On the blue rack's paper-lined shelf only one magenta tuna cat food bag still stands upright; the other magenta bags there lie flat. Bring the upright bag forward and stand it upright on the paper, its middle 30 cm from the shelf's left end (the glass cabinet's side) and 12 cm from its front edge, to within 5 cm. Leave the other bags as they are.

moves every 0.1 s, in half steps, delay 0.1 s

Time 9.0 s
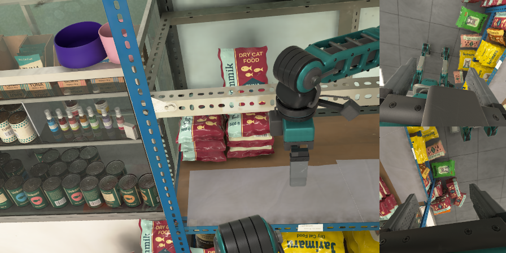C542 R531660396500600500495500400094e592624432 L504667323500600500505500600094e525624253

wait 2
R500502500
R497504500500504503500e508494497
R496506499500506506500e514490494
R494506497500506508500e517490494
R493508502500510511500e524488493
R493510504499512513500e530486490
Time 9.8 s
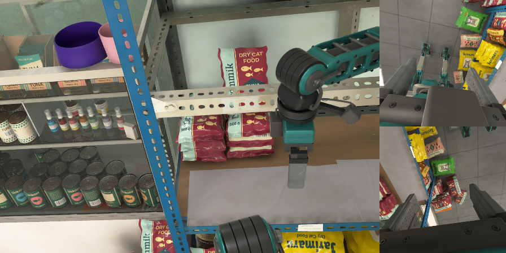C542 R530661396495600500490500400094e596621430 L504668323500600500505500600094e525624253

R493510504497514514500e534486488
R493510507497516517500e541486487
R495512511496518518500e546488487
R495512514493520521500e552490484
R496512518492522523500e556492482
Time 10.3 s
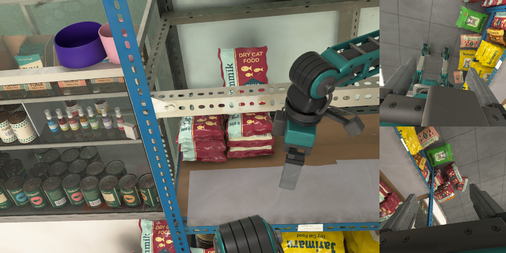C542 R528665398479598499475494403094e608618427 L504667323500600500505500600094e525624253

R499510521490524524500e562498482
R500510525488524527500e565504479
R502508527485526527500e568510479
R503506525482526527500e568516479
R506506525481526529500e568522479
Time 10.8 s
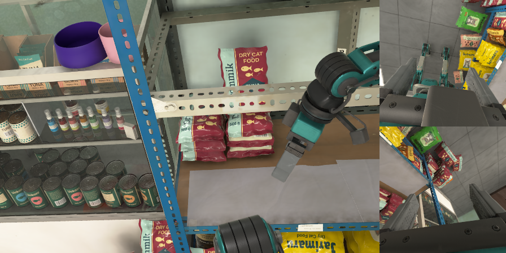C542 R528667404455589495457473413094e626620421 L504668323500600500505500600094e525624253

R507504524479526530500e565528479
R507502521479524530500e562532479
R507500518478522529500e556534479
R509500517476522530500
R507498515478520529500
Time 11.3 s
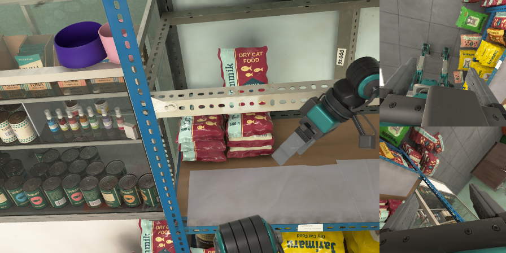C542 R530668410430571491451443434094e644630416 L504668323500600500505500600094e525624253

R506498511479518524500
R506498508479516522500
R504496507483512520500
R504496504486510517500
R503498503489508511500
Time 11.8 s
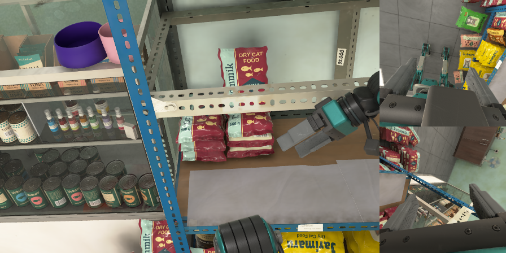C542 R531667413414551491458422454094e652638412 L504667323500600500505500600094e525624253

R501498501493504507500
R501498501497502503500
R501500501
R500500500500500500500
hold
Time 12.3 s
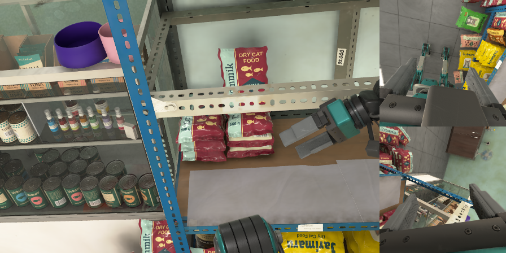C542 R532667413412546492461418459094e653640411 L504668323500600500505500600094e525624253

hold
R500502500e500508503 L500502500
R500512500e500518503 L500512500e500510500
R500526500e501528501 L500526500e500524500
R500540500e500538500 L500538500e499538499
R500550500e500542500 L500550500e499546499
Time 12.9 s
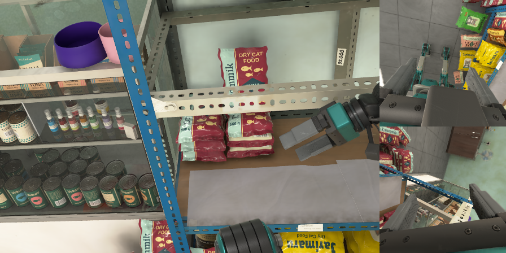C542 R532671413412546492461418459094e653646411 L504672323500600500505500600094e525629253

R500550500e500542500 L500552500e499546499
R500546500e500542500 L500546500e499544499
R500542500e500542500 L500540500e500542500
R500540500e500542500 L500540500e500542500
R500540500e500542500 L500540500e500540500
